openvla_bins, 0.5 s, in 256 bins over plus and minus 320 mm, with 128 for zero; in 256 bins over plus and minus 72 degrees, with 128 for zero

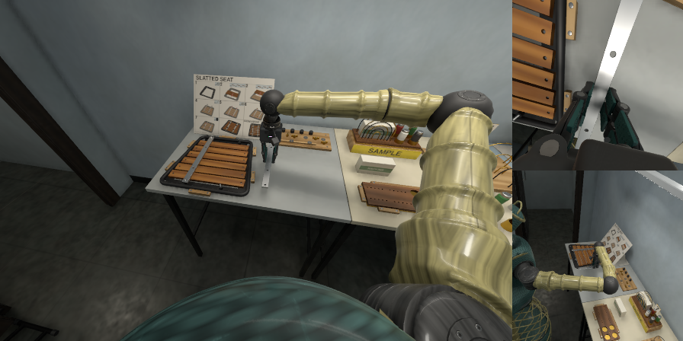R 57 -61 788, 0 71 70, 99 10 -11, 24. Base. Head -18 45. Camera 593, 0 -71 -71

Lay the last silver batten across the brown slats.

75 123 138 128 130 130 0 128 128 128 128 128
